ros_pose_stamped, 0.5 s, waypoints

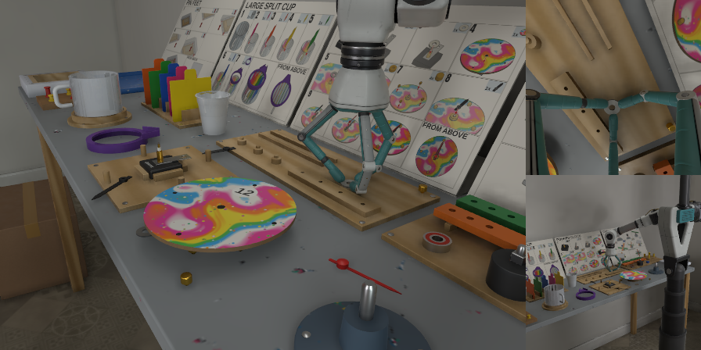R 642 -102 -13, 0 0 -100, 46 -89 0, 20, tips 0 -16 166, 14 8 167, -15 9 167. Camera 179 -519 284, 53 75 -39, 82 -58 0
pose: {position: {x: 0.6418, y: -0.1016, z: -0.0129}, orientation: {x: -0.971, y: -0.239, z: -0.001, w: 0.001}}
gripper: {position: 0.0202}
thumb: {thumb_x: 0.0000, thumb_y: -0.0162, thumb_z: 0.1662}
index: {index_x: 0.0135, index_y: 0.0080, index_z: 0.1665}
middle: {middle_x: -0.0152, middle_y: 0.0089, middle_z: 0.1668}

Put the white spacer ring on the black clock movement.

pose: {position: {x: 0.6313, y: -0.0915, z: 0.0212}, orientation: {x: -0.971, y: -0.239, z: 0.000, w: 0.000}}
gripper: {position: 0.0052}
thumb: {thumb_x: 0.0000, thumb_y: -0.0129, thumb_z: 0.1651}
index: {index_x: 0.0099, index_y: 0.0061, index_z: 0.1648}
middle: {middle_x: -0.0099, middle_y: 0.0061, middle_z: 0.1647}
